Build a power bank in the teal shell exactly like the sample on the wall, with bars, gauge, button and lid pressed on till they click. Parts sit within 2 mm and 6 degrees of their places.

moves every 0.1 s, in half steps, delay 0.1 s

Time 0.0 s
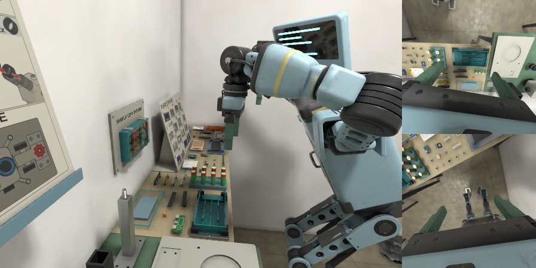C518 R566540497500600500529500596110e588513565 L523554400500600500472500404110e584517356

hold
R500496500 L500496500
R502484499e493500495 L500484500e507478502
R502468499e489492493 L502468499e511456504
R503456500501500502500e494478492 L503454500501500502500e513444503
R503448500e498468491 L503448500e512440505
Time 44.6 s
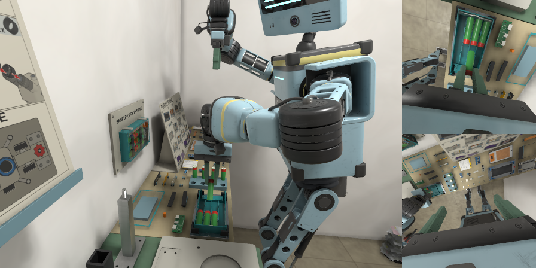C518 R516506482500600500514500599110e535486548 L513593402498599483400499509017e548527343

L532522429449498504500
L522526451464500504500
L512528474480502501500
L507520489
L503508497497500500500
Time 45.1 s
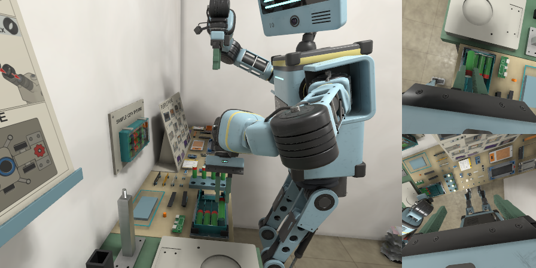C518 R516506482500600500514500599110e535486548 L519599388496587452400500509017e546531345

hold
hold
hold
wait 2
L501512502
L503526503499498498500
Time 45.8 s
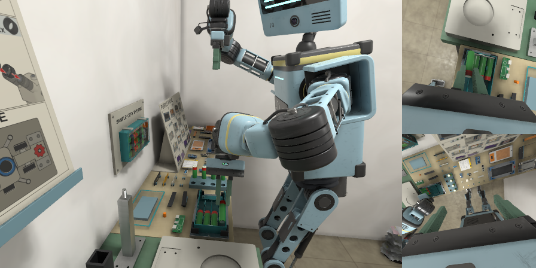C518 R516506482500600500514500599110e535486548 L519600388495587451400500509017e546531345

L501530502
L500526500
L501514502
hold
hold
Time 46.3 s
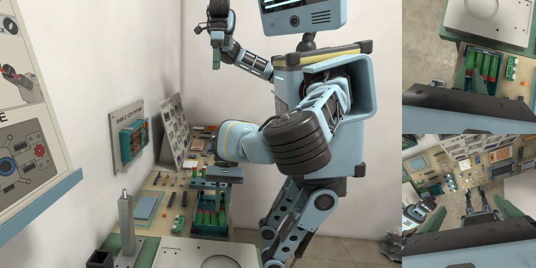C518 R516506482500600500514500599110e535486548 L519606389496587451400500509017e545534347

L502500499
hold
hold
L502500499502500499510
L502500499502500499506
L500500500
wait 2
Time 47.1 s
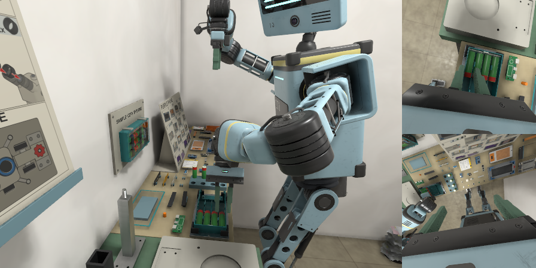C518 R516506482500600500514500599110e535486548 L520606389496587451400501509023e545534346

hold
L492490509
L481480521503500500500
L462482545509500498500e465492526
L442488565513500497500
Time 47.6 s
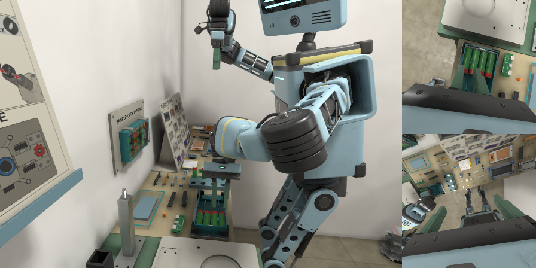C518 R516506482500600500514500599110e535486548 L517603392497588453400501508023e543533348

L431494577514500499500
L430500581514500499500
L431504580516500500500
L431506580517500499500
L431506580517502499500
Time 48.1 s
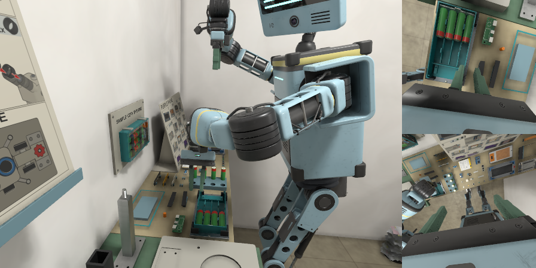C518 R516506482500600500514500599110e535487548 L498603413498594466400501508023e530535362

L430506581516502500500e461504563
L430508581516500500500
L431508580516500500500
L433510579516500500500
L436512573516500500500
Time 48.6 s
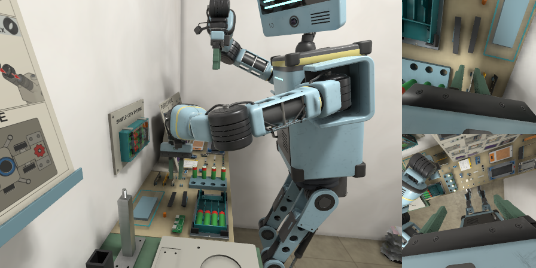C518 R516506482500600500514500599110e535487548 L478605435500598480400501509023e519537380

L452514555512502498500
L468514534507502499500
L484510516504500502500
hold
hold
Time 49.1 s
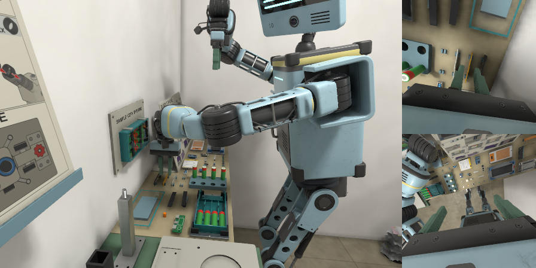C518 R516506482500600500514500599110e535487548 L468608446500599488400501509023e515540393

hold
hold
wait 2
L500506500
L500512500
L500516500500500503500
